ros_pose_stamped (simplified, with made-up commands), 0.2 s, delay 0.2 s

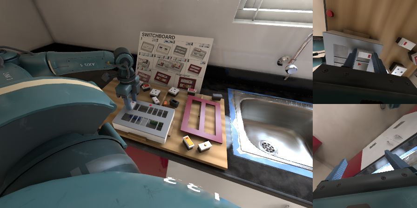R 388 -547 300, 0 0 -100, 0 100 0, 110. L 285 444 77, 0 0 -100, 89 46 0, 44. Base. Head 47 43. Camera 83 59 468, 49 54 -68, 74 -68 0
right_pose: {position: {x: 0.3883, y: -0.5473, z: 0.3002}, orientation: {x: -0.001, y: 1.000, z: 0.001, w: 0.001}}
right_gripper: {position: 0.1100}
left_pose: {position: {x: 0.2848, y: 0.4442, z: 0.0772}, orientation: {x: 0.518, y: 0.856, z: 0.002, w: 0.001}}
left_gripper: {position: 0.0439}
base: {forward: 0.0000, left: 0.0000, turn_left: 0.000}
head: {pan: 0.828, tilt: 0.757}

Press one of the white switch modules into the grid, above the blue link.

right_pose: {position: {x: 0.3897, y: -0.5457, z: 0.3006}, orientation: {x: -0.001, y: 1.000, z: 0.000, w: 0.000}}
left_pose: {position: {x: 0.2847, y: 0.4443, z: 0.0757}, orientation: {x: 0.518, y: 0.856, z: 0.001, w: 0.001}}
left_gripper: {position: 0.0539}
head: {pan: 0.825, tilt: 0.756}
